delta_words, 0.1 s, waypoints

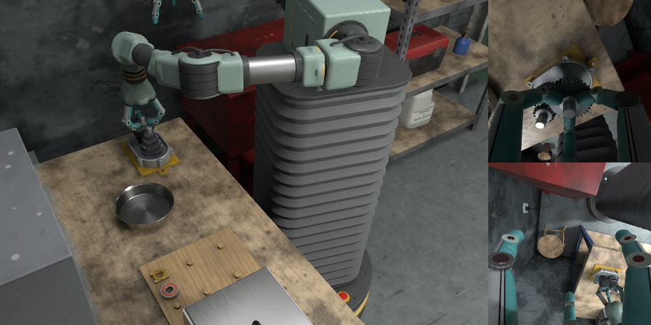R -207 625 1451, 0 100 0, 26 0 -97, 142, tips 0 -82 147, 71 41 147, -71 41 147. L -282 816 1116, 0 100 0, -47 0 88, 23, tips 0 20 131, 17 -10 131, -17 -10 131. Base. Camera 1812, 1 65 76, 100 -1 0

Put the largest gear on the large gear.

R right 0 L away 1 tipaway 0 open 4t500503500i502499500m498499500 B500499499
